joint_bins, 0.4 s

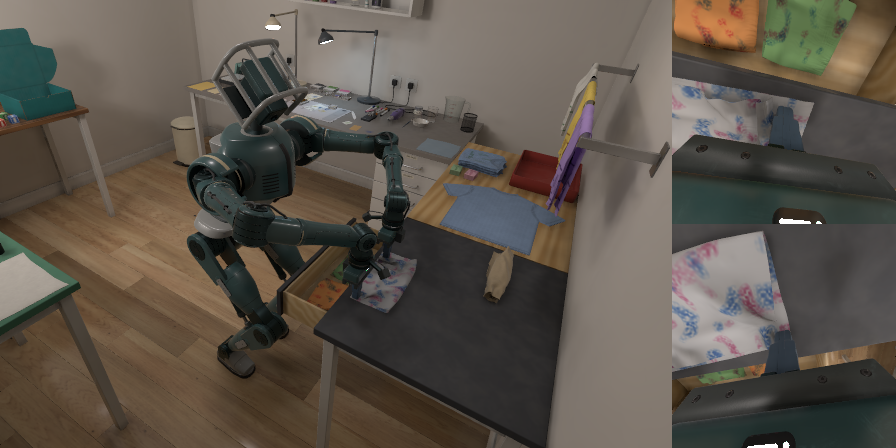R joints 103 29 -116 90 -79 71 56, 500 -140 774, 1 0 -100, 1 -100 0, 0. L joints 95 23 -104 86 95 -79 -118, 497 82 774, 0 0 -100, 0 100 0, 0. Torso joints 247. Base. Camera 826 -914 1592, -39 73 -57, 86 51 6

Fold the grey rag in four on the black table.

128 128 128 128 128 128 128 0 127 137 128 132 126 128 124 0 128 128 128 128
